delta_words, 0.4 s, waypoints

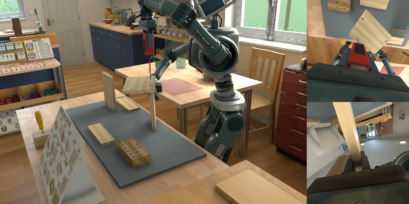R -33 547 1509, -2 2 -100, 100 -1 -2, 18. L -38 250 1402, 0 100 0, -41 0 91, 42. Base. Camera 737, -2 37 93, 100 5 0

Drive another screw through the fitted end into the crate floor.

R right 1 tipaway 0 close 18 L down 15 tipaway 0 close 10 B500500500
